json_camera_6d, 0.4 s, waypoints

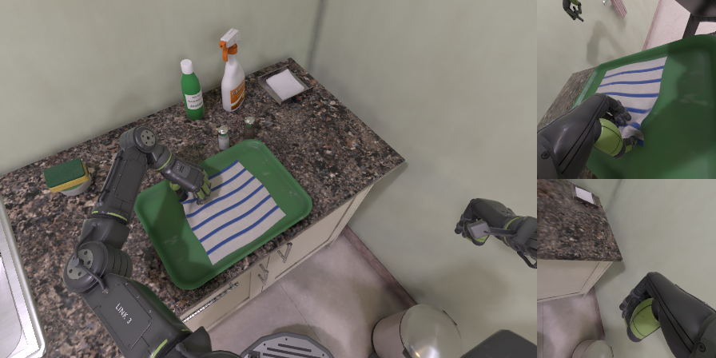R 433 116 686, -6 53 85, 16 -83 53, 0, tips 21 44 80, 17 47 124, 6 44 74, -10 40 66, -22 39 60. L -217 54 856, -7 54 84, -98 -21 5, 28, tips 15 -25 124, 21 -69 125, 4 -67 125, -13 -67 121, -27 -69 109. Camera 1694, 7 -53 -84
{"right": {"position": [0.433, 0.116, 0.686], "rotation": [-0.985, -0.170, 0.033, 0.161, -0.831, 0.533], "gripper": 0.000, "thumb": [0.021, 0.044, 0.080], "index": [0.017, 0.047, 0.124], "middle": [0.006, 0.044, 0.074], "ring": [-0.010, 0.040, 0.066], "little": [-0.022, 0.039, 0.060]}, "left": {"position": [-0.217, 0.054, 0.856], "rotation": [-0.204, 0.813, -0.545, -0.976, -0.210, 0.052], "gripper": 0.028, "thumb": [0.015, -0.025, 0.124], "index": [0.021, -0.069, 0.125], "middle": [0.004, -0.067, 0.125], "ring": [-0.013, -0.067, 0.121], "little": [-0.027, -0.069, 0.109]}}

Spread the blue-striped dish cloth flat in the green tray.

{"right": {"position": [0.433, 0.116, 0.686], "rotation": [-0.985, -0.169, 0.033, 0.161, -0.831, 0.533], "gripper": 0.000, "thumb": [0.021, 0.045, 0.080], "index": [0.017, 0.049, 0.125], "middle": [0.006, 0.043, 0.075], "ring": [-0.010, 0.040, 0.067], "little": [-0.022, 0.039, 0.060]}, "left": {"position": [-0.223, 0.052, 0.858], "rotation": [-0.204, 0.813, -0.546, -0.976, -0.210, 0.052], "gripper": 0.049, "thumb": [0.016, -0.015, 0.124], "index": [0.021, -0.079, 0.125], "middle": [0.004, -0.079, 0.125], "ring": [-0.013, -0.076, 0.121], "little": [-0.027, -0.078, 0.109]}}
